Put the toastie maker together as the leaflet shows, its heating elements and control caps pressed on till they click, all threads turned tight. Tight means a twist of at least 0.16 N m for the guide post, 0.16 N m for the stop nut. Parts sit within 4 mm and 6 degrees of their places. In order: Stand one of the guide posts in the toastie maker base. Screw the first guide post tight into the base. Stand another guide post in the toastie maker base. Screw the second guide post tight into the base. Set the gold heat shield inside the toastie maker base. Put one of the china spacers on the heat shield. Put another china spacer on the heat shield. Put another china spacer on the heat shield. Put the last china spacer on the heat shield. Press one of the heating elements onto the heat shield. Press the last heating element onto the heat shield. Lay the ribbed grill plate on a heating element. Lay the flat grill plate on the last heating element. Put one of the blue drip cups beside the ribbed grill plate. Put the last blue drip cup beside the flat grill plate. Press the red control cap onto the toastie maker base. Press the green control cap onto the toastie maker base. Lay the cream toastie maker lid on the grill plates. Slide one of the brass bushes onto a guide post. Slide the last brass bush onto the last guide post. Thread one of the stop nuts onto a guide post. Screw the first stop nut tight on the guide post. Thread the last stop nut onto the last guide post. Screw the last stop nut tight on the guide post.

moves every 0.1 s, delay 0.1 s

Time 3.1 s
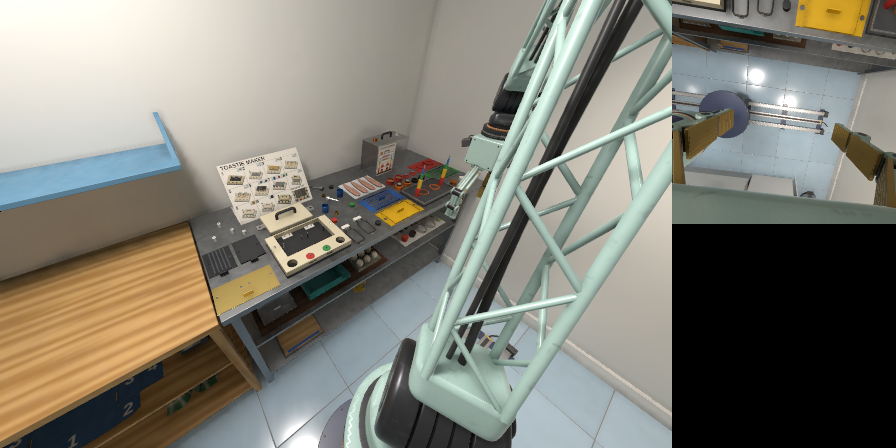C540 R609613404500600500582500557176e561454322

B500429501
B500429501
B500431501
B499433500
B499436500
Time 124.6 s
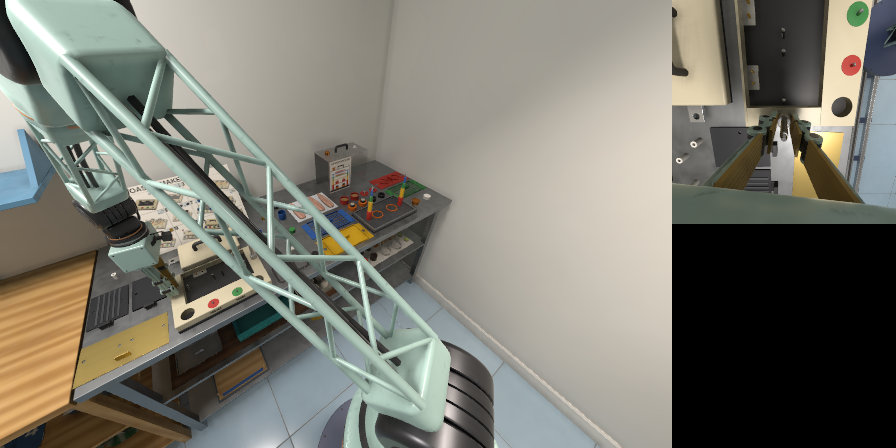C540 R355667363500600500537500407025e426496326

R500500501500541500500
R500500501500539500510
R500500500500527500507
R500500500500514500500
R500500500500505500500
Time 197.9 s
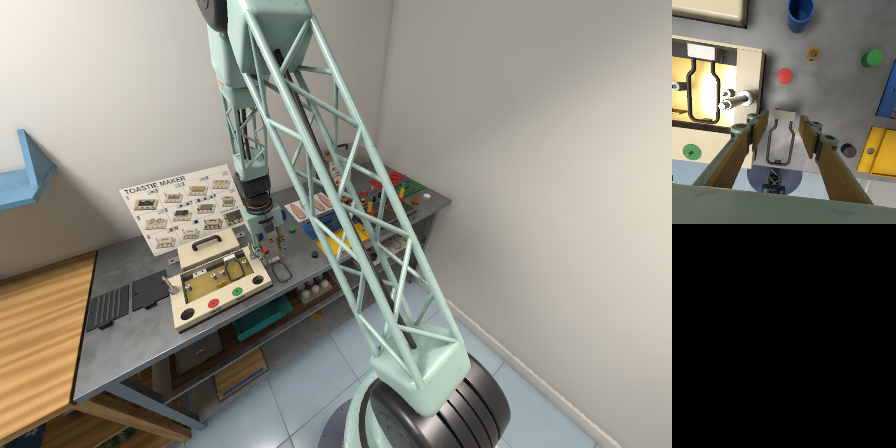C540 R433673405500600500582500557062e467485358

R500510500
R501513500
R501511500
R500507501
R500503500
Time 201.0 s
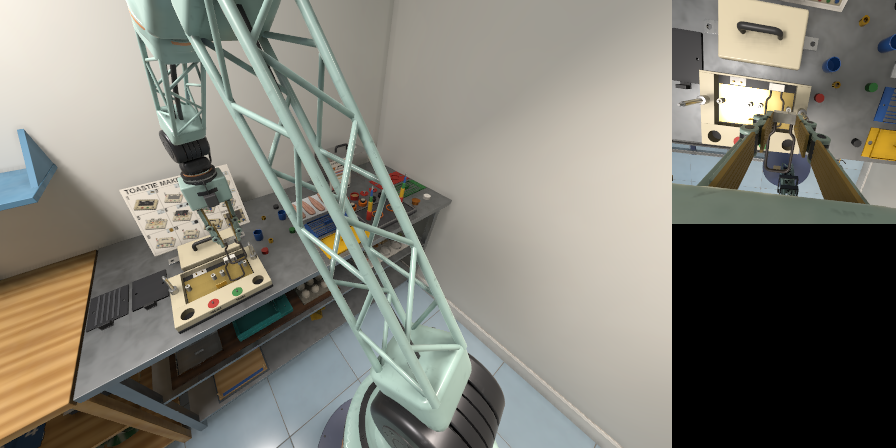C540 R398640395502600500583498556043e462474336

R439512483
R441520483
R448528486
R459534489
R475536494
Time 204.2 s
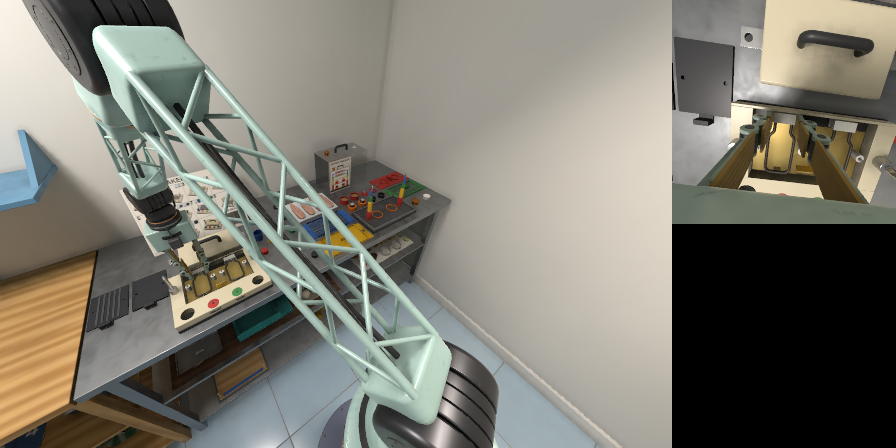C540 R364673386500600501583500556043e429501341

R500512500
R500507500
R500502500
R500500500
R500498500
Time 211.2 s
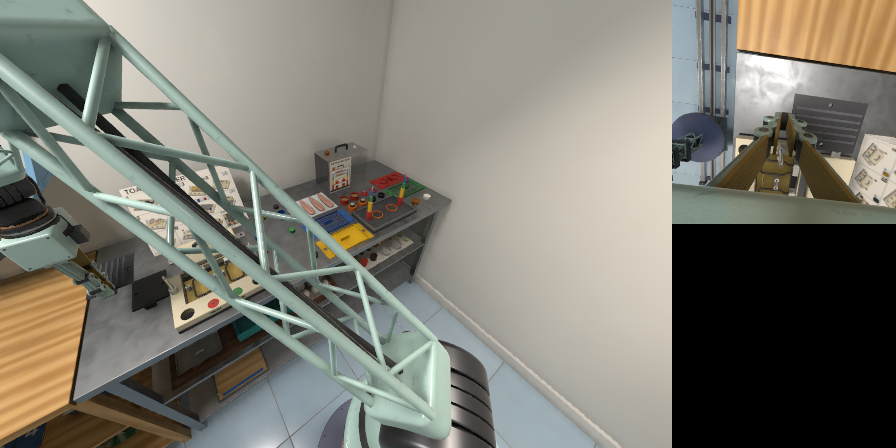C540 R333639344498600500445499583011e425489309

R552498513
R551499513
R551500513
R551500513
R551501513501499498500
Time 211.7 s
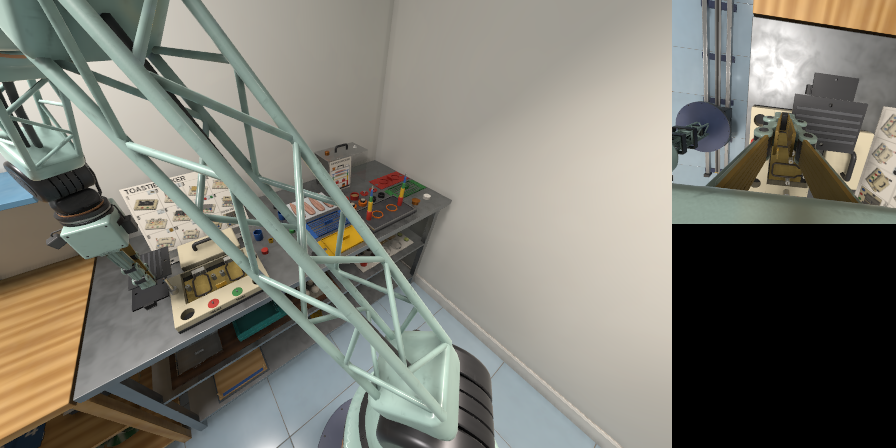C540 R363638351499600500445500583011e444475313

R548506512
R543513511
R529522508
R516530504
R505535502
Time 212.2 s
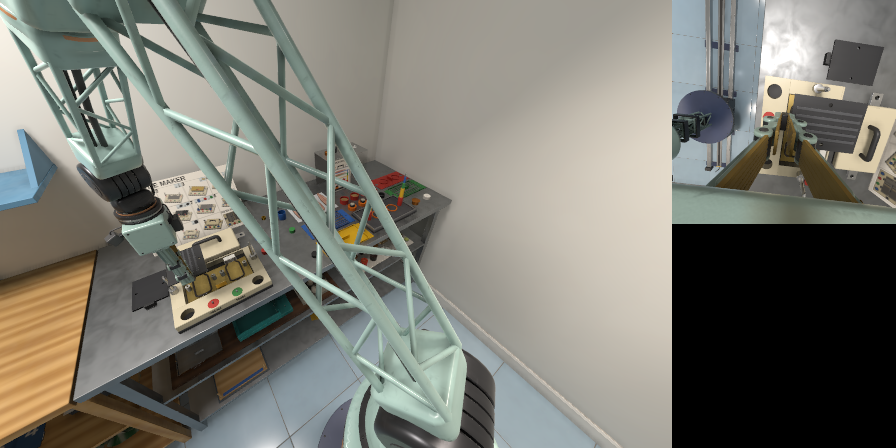C540 R383644356499600500444500583011e451471316

R501535500
R500529500
R500522500
R501513500
R500506500
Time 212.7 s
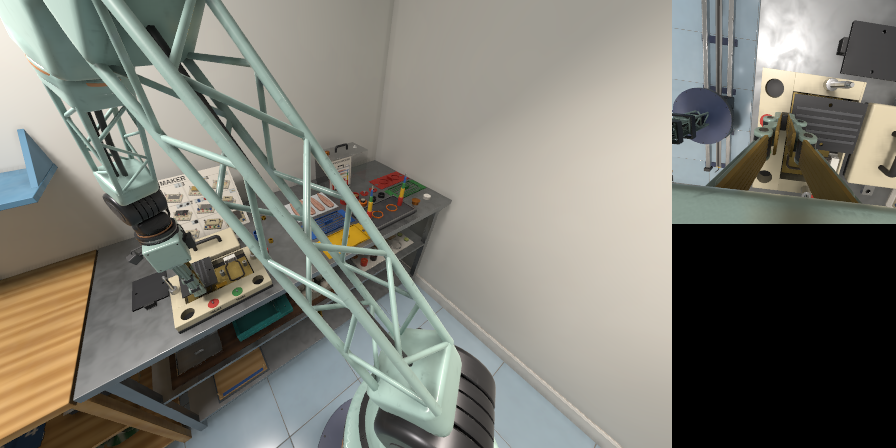C540 R384660357501600500444501583011e442480322

hold
hold
hold
R500499500501500501500
hold
hold
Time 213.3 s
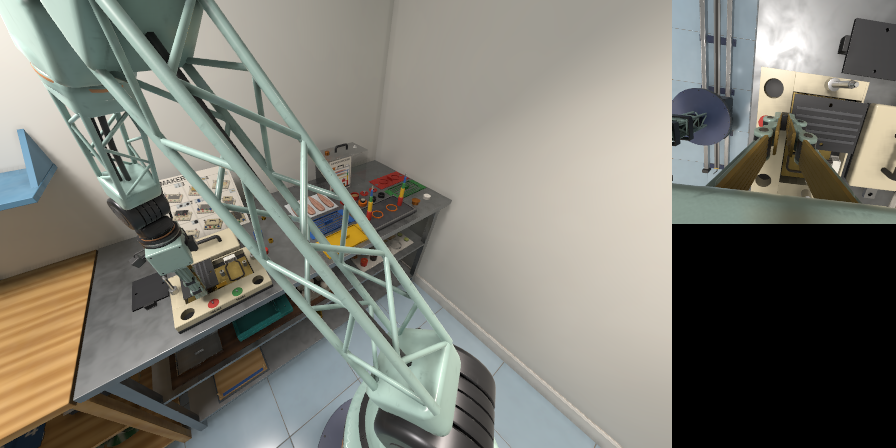C540 R384662357501600500444500583011e442480322

hold
R500501500
R500502500501500501500
R500504500
R501505500
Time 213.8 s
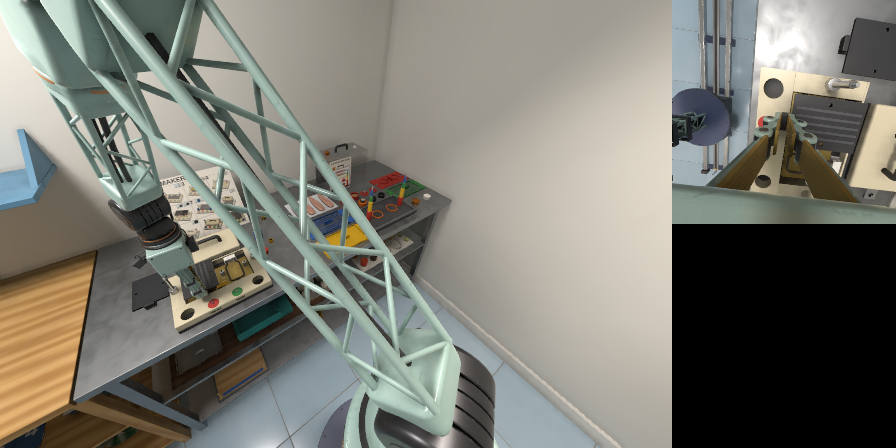C540 R384663357500600500444500583011e441481322

R500506500
R500506500
R500505500
R500503500
hold
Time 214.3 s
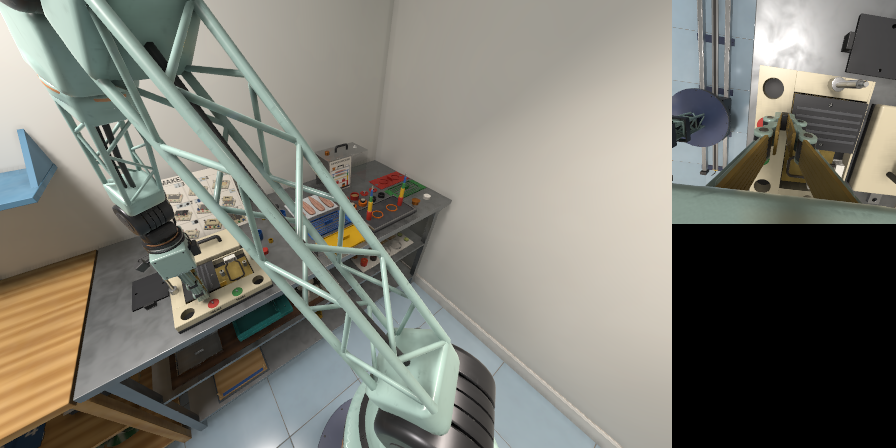C540 R384666357500600500444500583011e440482323

R500499500
hold
hold
R500500500501500500510
R500500500501500500509
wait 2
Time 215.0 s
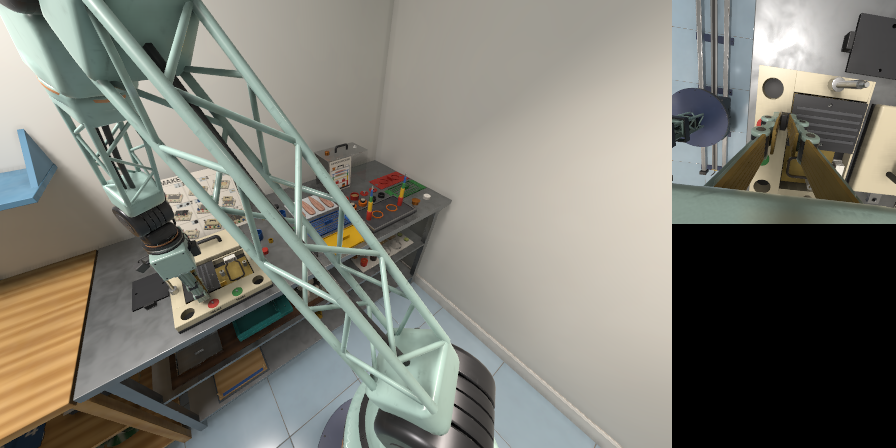C540 R384667357500600501444499583020e439483323

hold
hold
R500496500
R500491500
R499479500
R497468500500500500510
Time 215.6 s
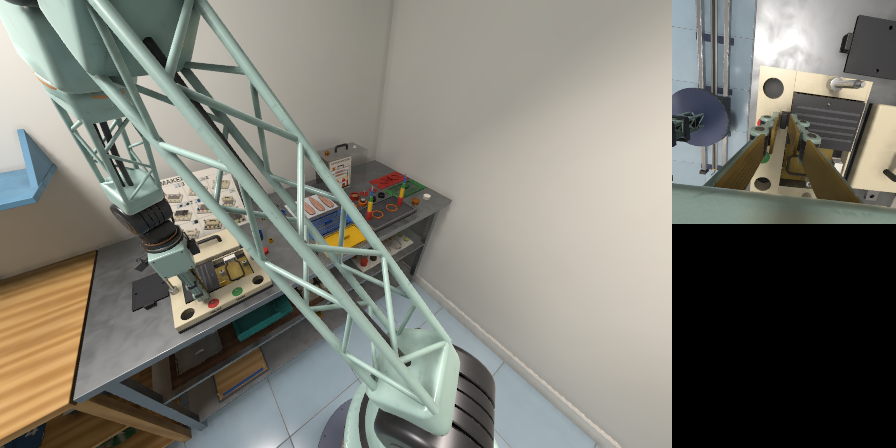C540 R384662357500600501444499583020e442480322

R487459499
R474458499
R457465499499500499500
R445473499
R437486499
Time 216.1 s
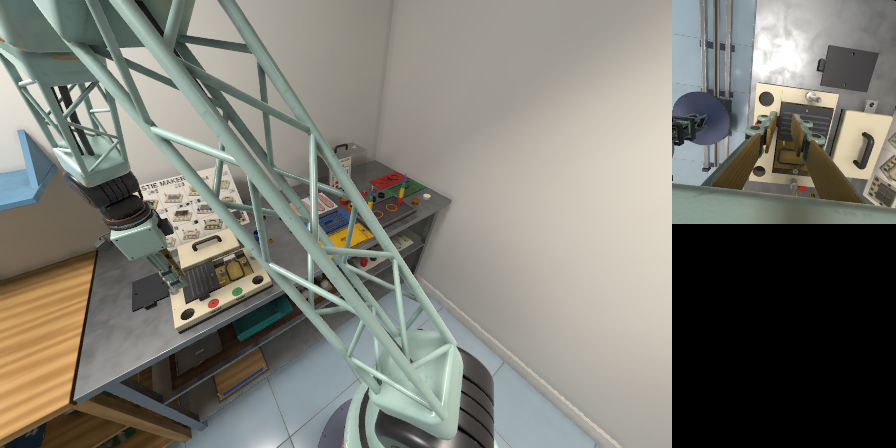C540 R371644356500600501444499583030e445475316

R436497498
R437508498
R440516498
R453524499
R468532500
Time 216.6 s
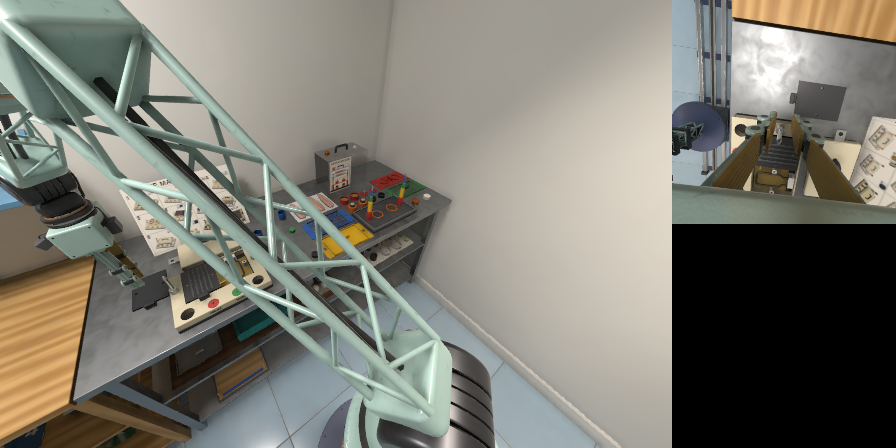C540 R340645355502600500444501583030e427490316

R484537500500500503500
R494539500
R500538500
R501536500
R500531500
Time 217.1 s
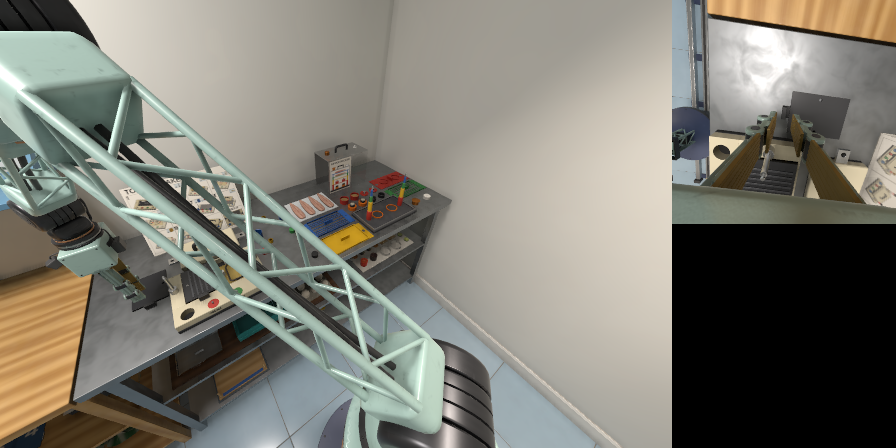C540 R334664355501600500444500583030e416502319

R500524500
R500514500
R501507500
hold
R500501500
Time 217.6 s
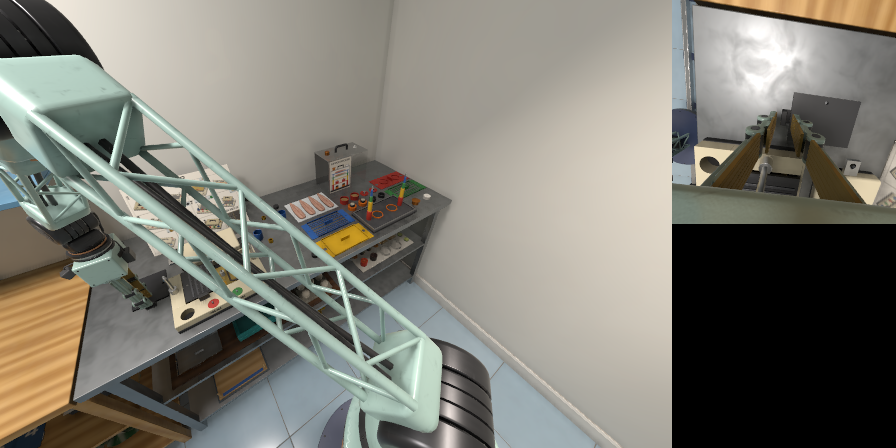C540 R334672355500600500444500583030e413507321

hold
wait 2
R500502500500500500496
R500505500
R500510500
R500513499
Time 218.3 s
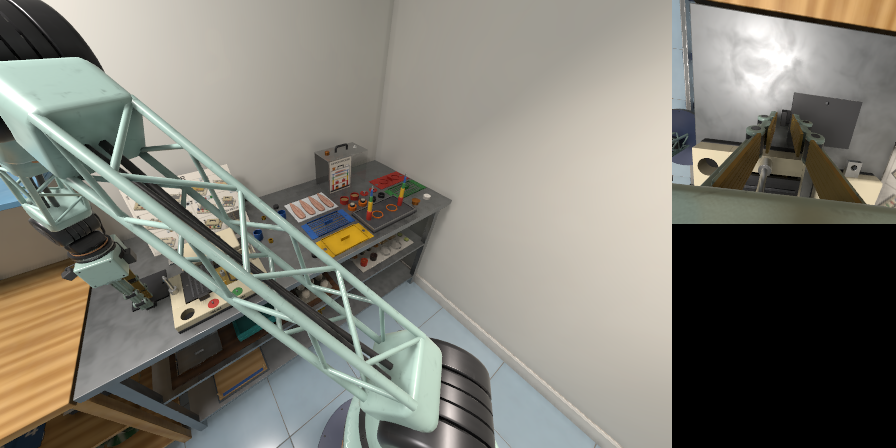C540 R333675355500600500444500583026e412509321

R499512499500501500500
R499507500
R500503500
R500501500
R500500500500500500474
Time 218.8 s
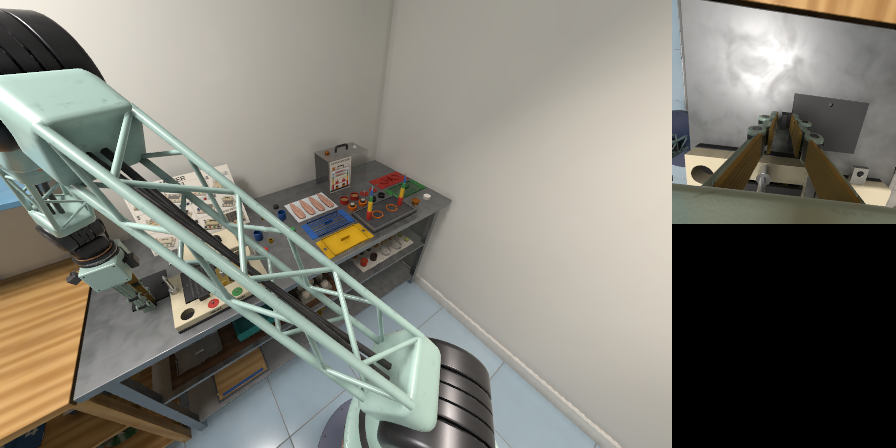C540 R333678355500600500445500583026e410511321

hold
hold
hold
hold
hold
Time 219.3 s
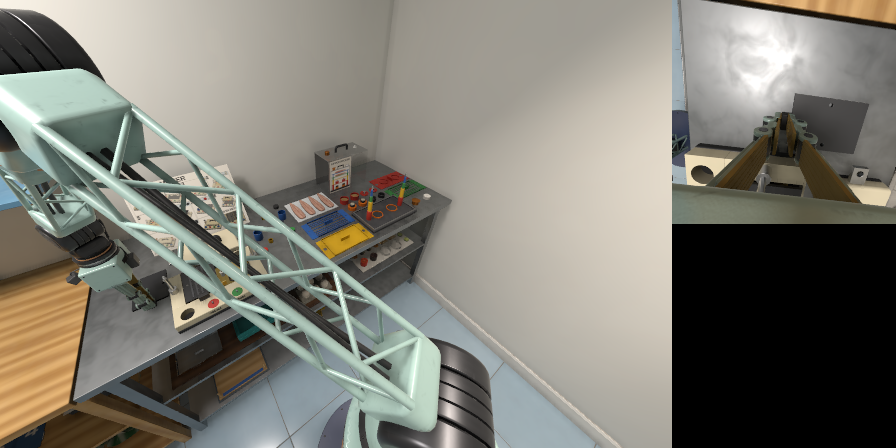C540 R333678355500600500445500583011e410511321

hold
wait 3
R500497500
R500491500
R500478500
R500466500
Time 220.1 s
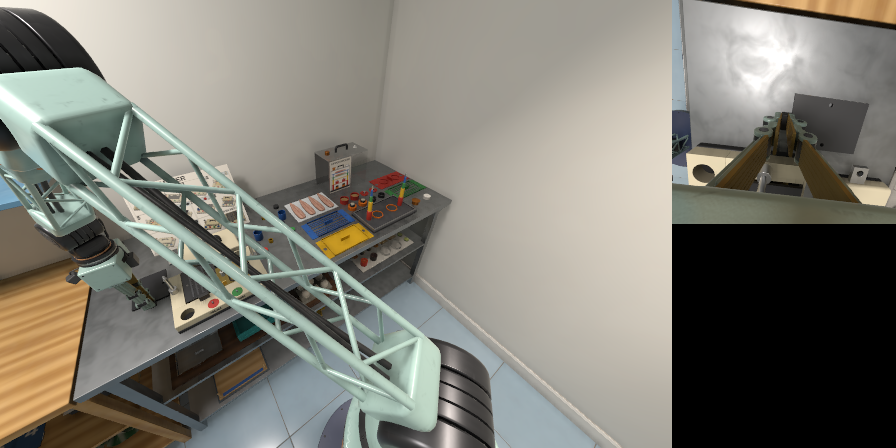C540 R333677355500600500445500583011e411510321

R500455500
R501452501
R506451502
R513453503
R527457507
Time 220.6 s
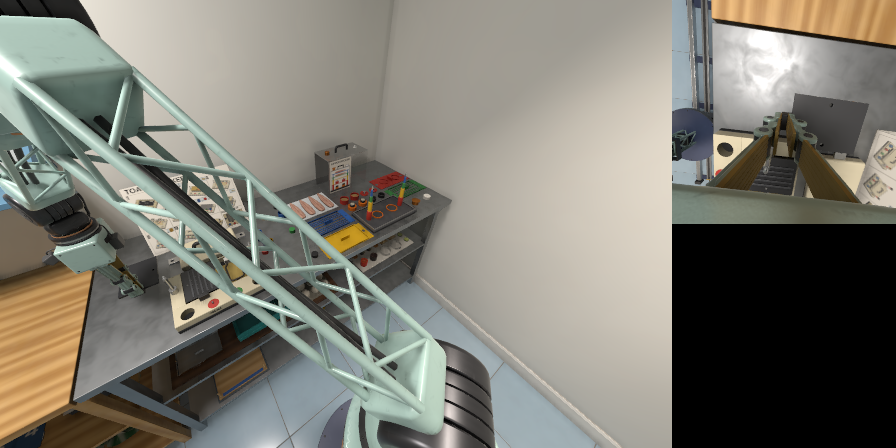C540 R334655355500600500445500583011e420498318

R540465510
R548478512
R550489512
R550497513
R551499513
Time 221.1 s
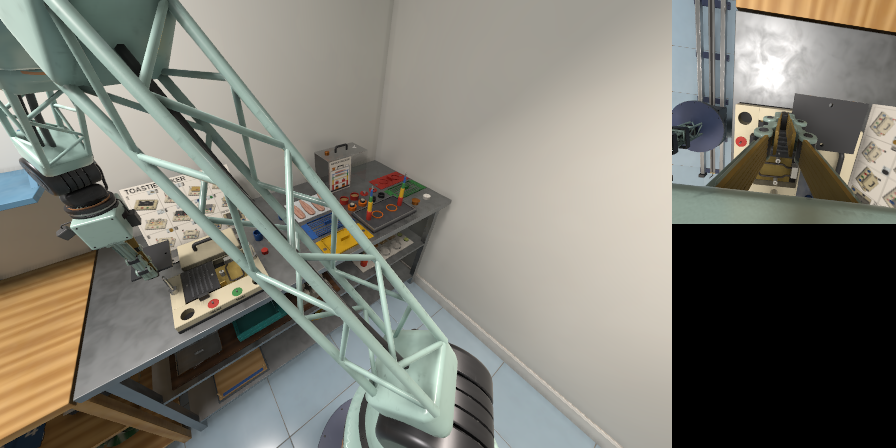C540 R354640360498600500445499583011e437482318

R551499513
R551500512
R551504512
R550509512
R551518513
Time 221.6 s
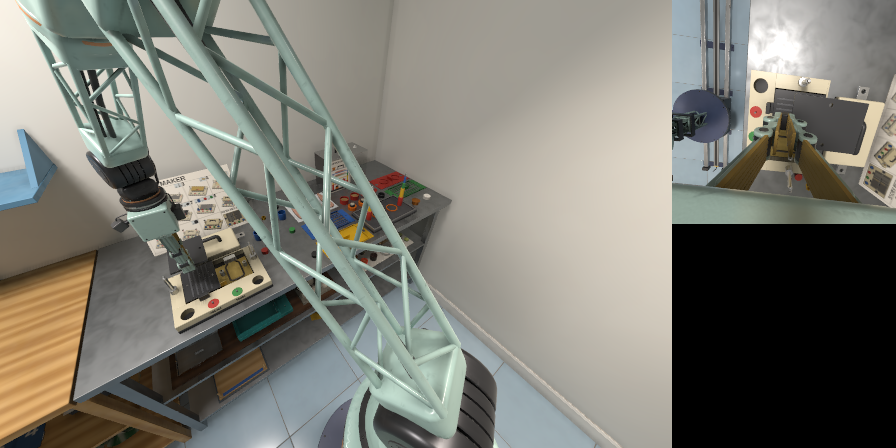C540 R381641367499600500445499583011e452473321

R550525512
R545532511
R538533509501499498500
R524529506
R511523503501500499500
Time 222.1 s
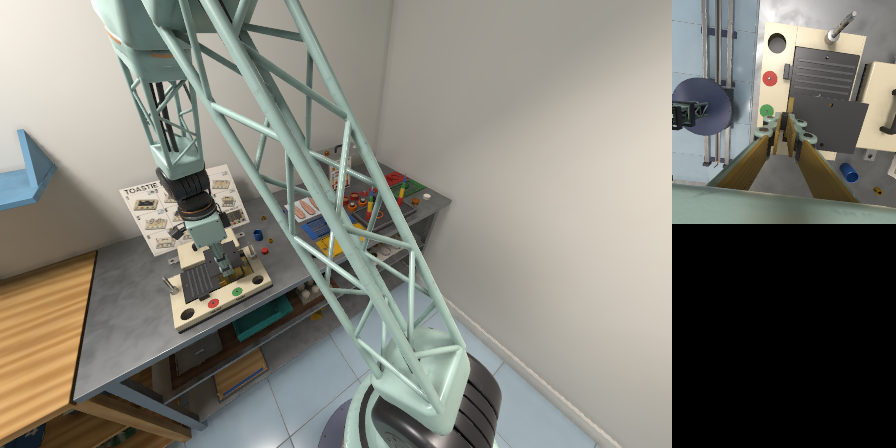C540 R406655372499600499444500583011e458473330

R503514501
R501507500
hold
R500500500
hold
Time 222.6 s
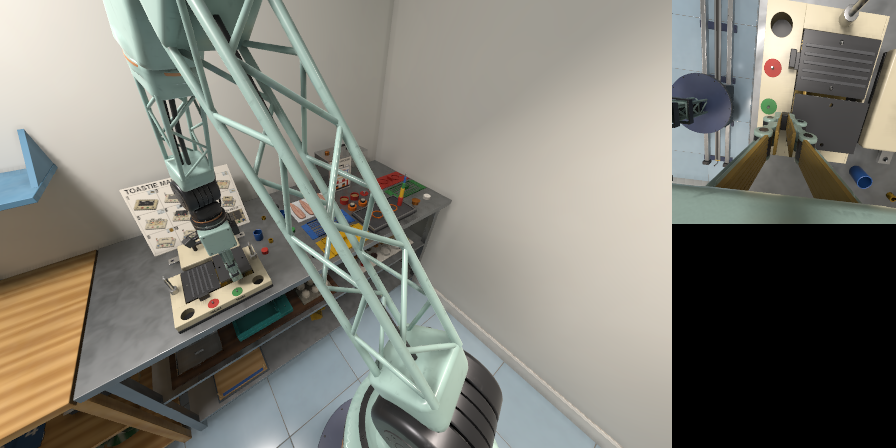C540 R409662373500600500444501583011e455477334

hold
hold
R500500500502500501500
R500502500
R500503500502500501500
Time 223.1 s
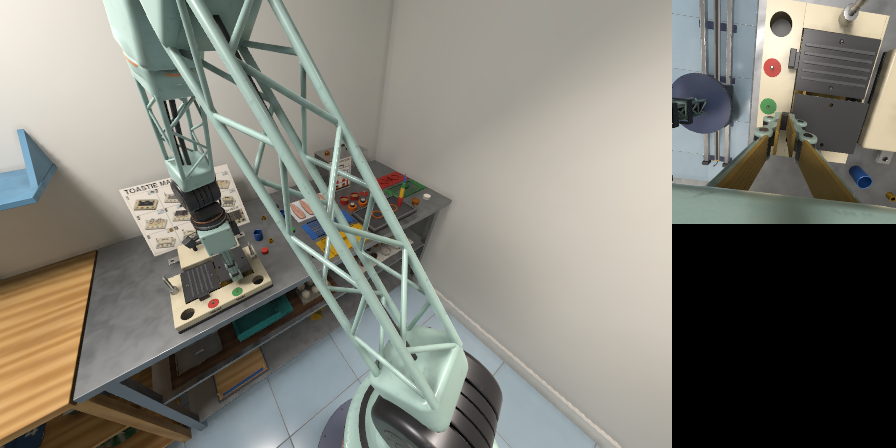C540 R409662373500600500444500583011e455477334

R500505500
R500506500
R500507500501500501500
R500505500
R500503500
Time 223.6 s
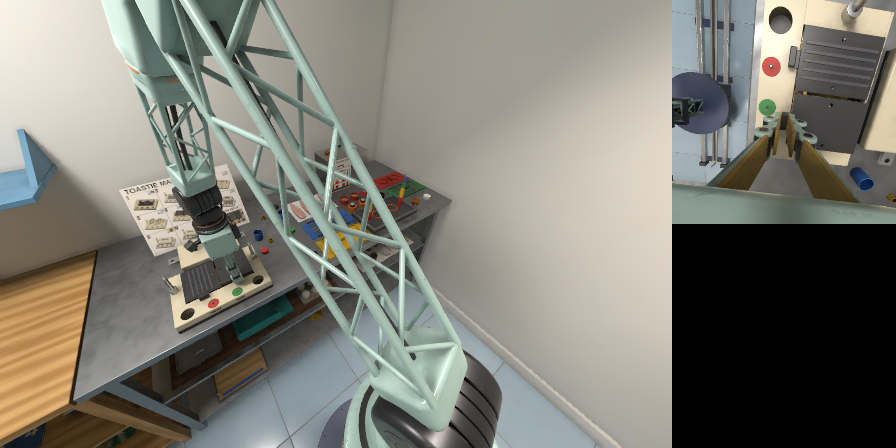C540 R409666373499600501444499583011e453478335

R500501500
hold
hold
R500500500500500500510
R500500500500500500509
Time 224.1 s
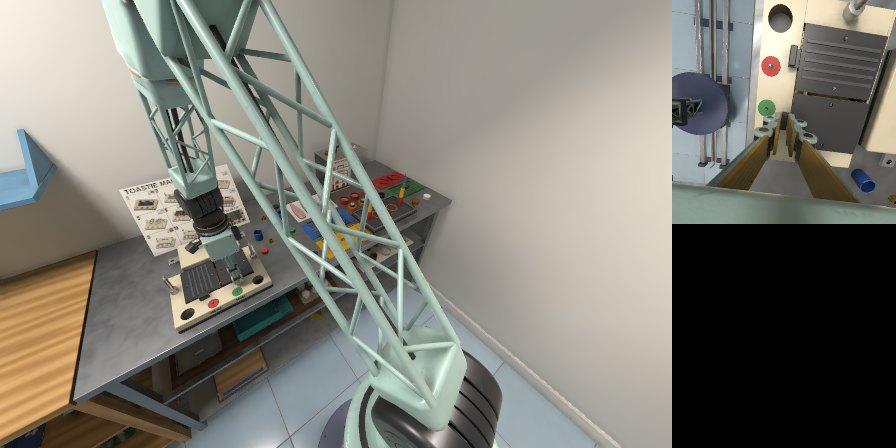C540 R409667373499600501444498583011e453479335

hold
hold
hold
hold
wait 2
R500497500
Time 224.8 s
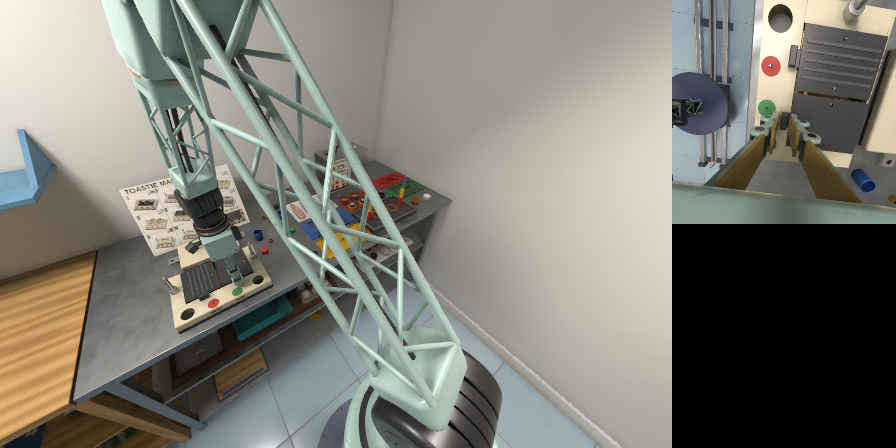C540 R409667373499600502444498583020e453479335

R500491500
R500478501
R500467504500500500538
R500459516
R499457530
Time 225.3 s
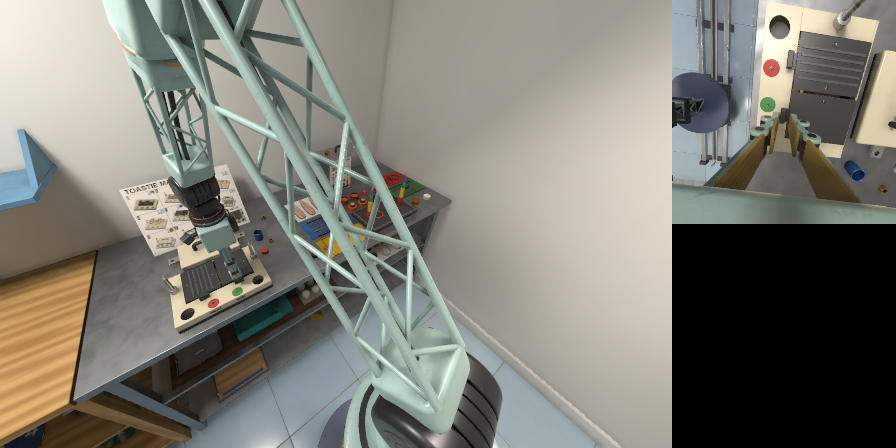C540 R409656374499600502444498583020e458474332

R498464546499500499500
R498474557
R498487564
R498496565
R497502566501500500500
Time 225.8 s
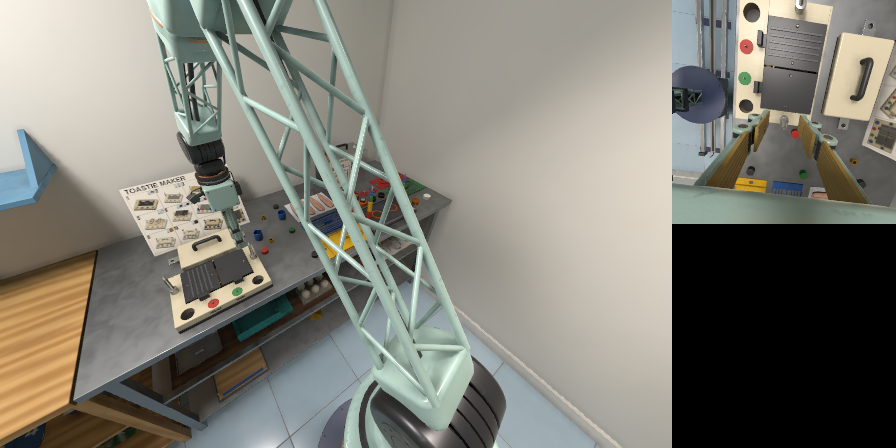C540 R408641401500600500444500583058e466473338

R498506566501500500500
R498512565
R498520563
R498529554502500500500
R499534541
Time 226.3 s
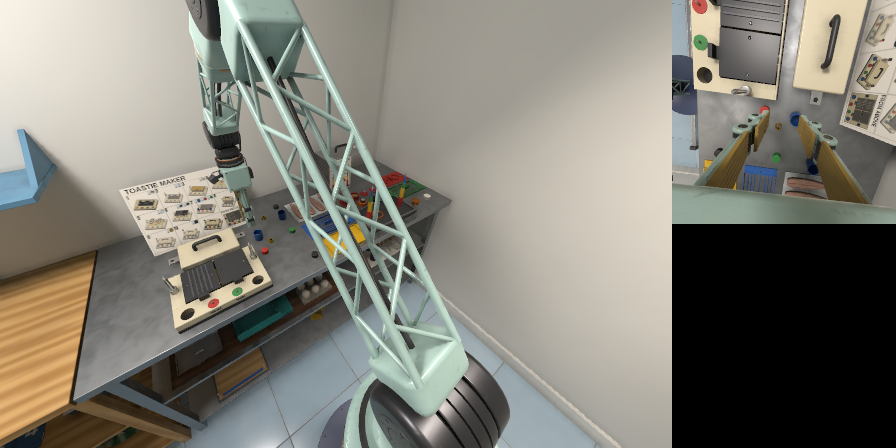C540 R407647434500600498444502583058e464488359

R499538524
R500538511
R500532503
R500525500
R500515499
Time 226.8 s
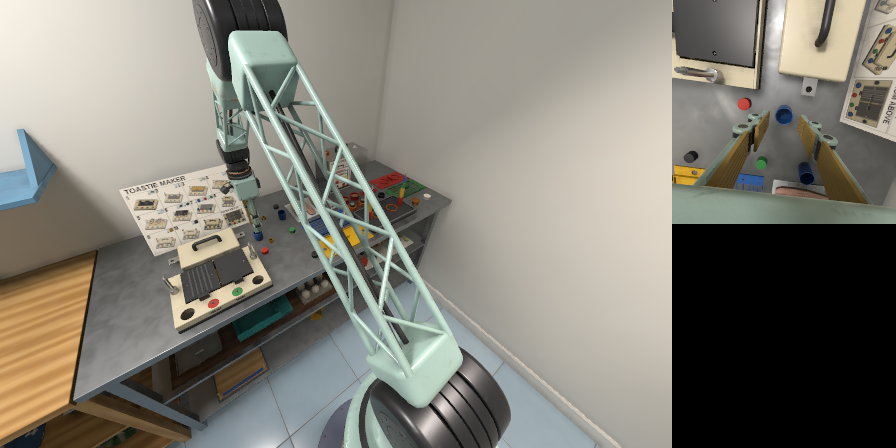C540 R407664443501600499444501583058e459502371

R500507500
R500503500
hold
hold
hold
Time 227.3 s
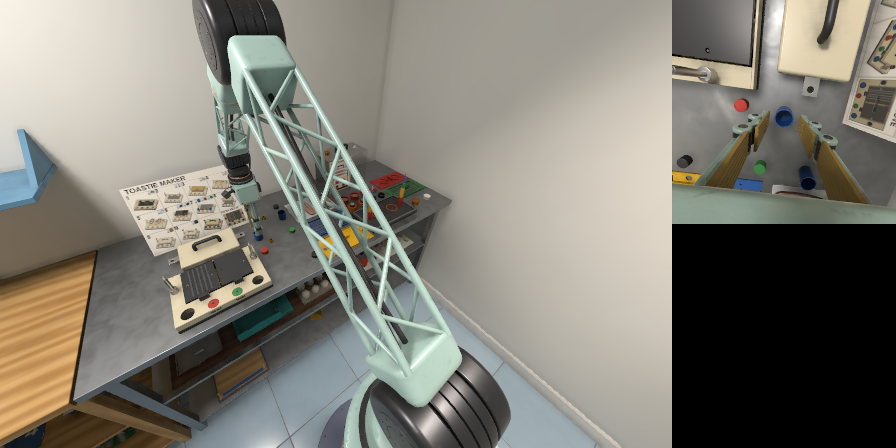C540 R407667443500600500444500583058e458503372

hold
R500502500500500500496
R500505501
R500511501
R500515501
R500513501
